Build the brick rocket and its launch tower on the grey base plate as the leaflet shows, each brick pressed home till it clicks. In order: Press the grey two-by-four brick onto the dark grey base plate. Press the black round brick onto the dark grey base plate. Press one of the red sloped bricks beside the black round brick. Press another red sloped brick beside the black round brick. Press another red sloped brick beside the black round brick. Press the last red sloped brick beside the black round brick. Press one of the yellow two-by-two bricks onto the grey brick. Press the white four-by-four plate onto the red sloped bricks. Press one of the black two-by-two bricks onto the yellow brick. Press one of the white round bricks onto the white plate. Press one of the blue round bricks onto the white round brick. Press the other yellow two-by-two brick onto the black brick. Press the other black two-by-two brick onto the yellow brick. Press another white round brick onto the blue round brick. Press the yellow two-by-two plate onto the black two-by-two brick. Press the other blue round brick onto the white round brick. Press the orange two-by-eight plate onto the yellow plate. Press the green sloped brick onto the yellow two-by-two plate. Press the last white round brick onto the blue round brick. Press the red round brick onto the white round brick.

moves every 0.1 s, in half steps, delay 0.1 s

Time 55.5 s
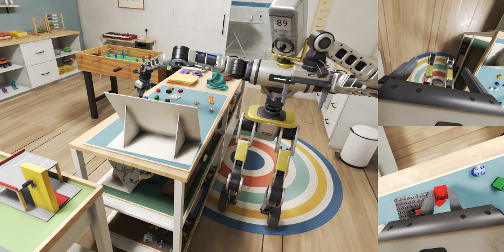C530 R429651592470594514542500591031e495570543 L606585443500600500406500534110e670562441

R470508390500502500500
R475516404
R486528432
R499538459
R504534481
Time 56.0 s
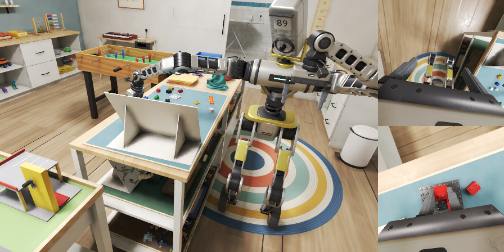C530 R424656567470594515543499590031e497574528 L606585443500600500406500534110e670562441

R506526492
R504514498
hold
hold
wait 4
R501504498
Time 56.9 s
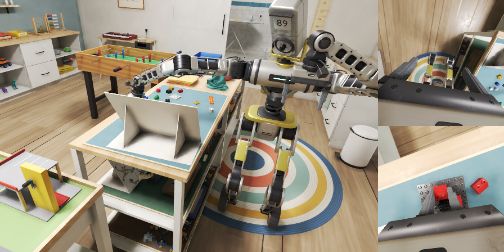C530 R424660566470594514543500590031e497576526 L606585443500600500406500534110e670562441

R502508497500502500500
R504508498
R501506498
R500506500
R500508500
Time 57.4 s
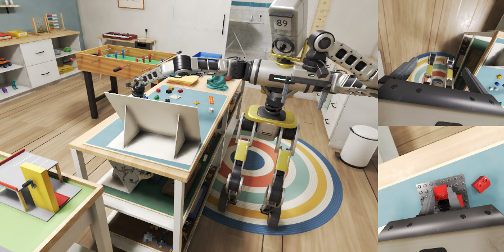C530 R425662565470594514543500590031e498577526 L606585443500600500406500534110e670562441

R499514502
R499520502
R499520502498500499500
R499514502
R500508500
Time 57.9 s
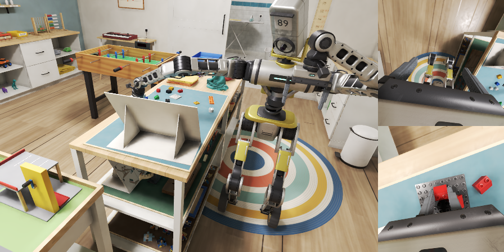C530 R425663565470594514543500590031e497578527 L606585443500600500406500534110e670562441

R500502500
hold
hold
hold
R500500500500500500514
R500500500500500500513
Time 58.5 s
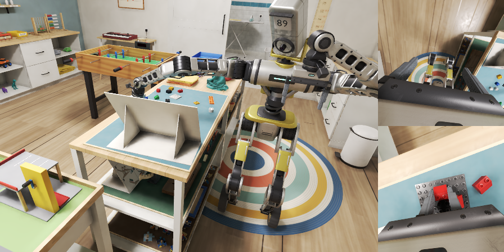C530 R425663565470594514543500590031e497578527 L606585443500600500406500534110e670562441

R500502500
hold
R500490500
R500472500
R509460512
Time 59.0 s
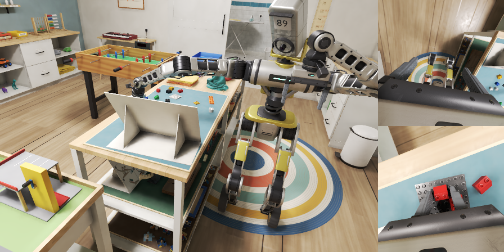C530 R425663565470594514543500590044e497578526 L606585443500600500406500534110e670562441

R522458534498504499500
R539468562497506498500
R556480588494510495500
R569490605492514494500
R572494610492516494500
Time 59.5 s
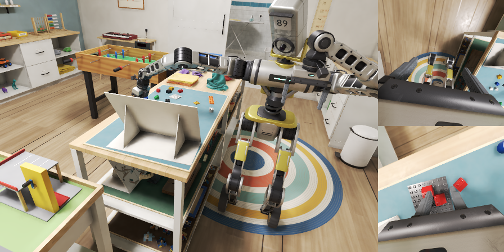C530 R433654577472595513547502588044e498568530 L606585443500600500406500534110e670562441

R572496610492518491500
R572498610492520491500
R572500610492522491500
R572498610490522490500
R572498610490524490500
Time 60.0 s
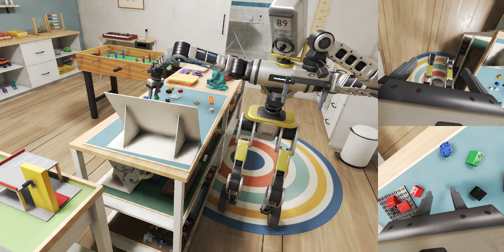C530 R452653607481598509562505578044e496566547 L606585443500600500406500534110e670562441

R572500610493524490500
R572500610493522490500
R572500610493522490500
R574500611494520491500
R572500610496518492500
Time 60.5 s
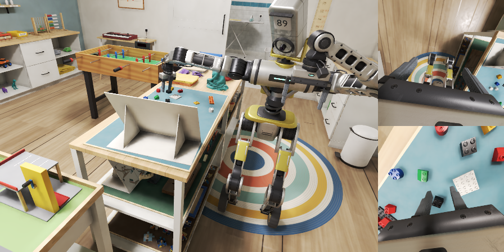C530 R470652633491600504576504565044e496577568 L606585443500600500406500534110e670562441

R569502605495518494500
R564506598496514495500
R555510584498510496500
R543516565500508497500
R529520545
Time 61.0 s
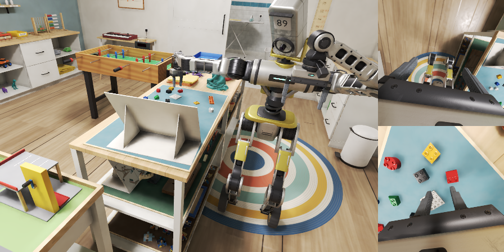C530 R489654663499600500586501552044e507593593 L606585444500600500406500534110e670562441

R515524524500502500500
R504520511
hold
hold
R500500500
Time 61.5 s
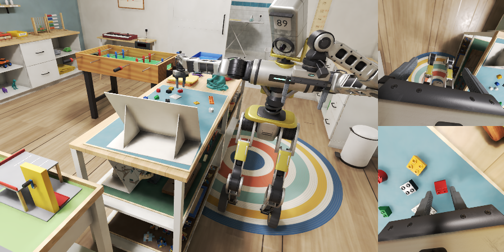C530 R493658669500600500587500550044e514596600 L606585443500600500406500534110e670562441

hold
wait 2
R500512500
R500524500
R500530500
R499530502
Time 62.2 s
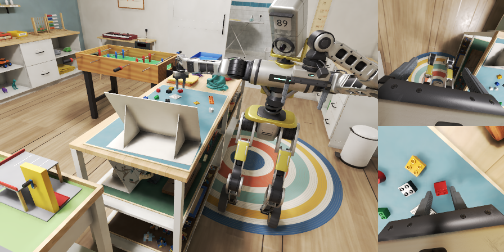C530 R493661669500600500587500550044e514597601 L606585443500600500406500534110e670562441

R499522502
R500514500500500500460
R500506500500500500460
R500502500500500500465
hold
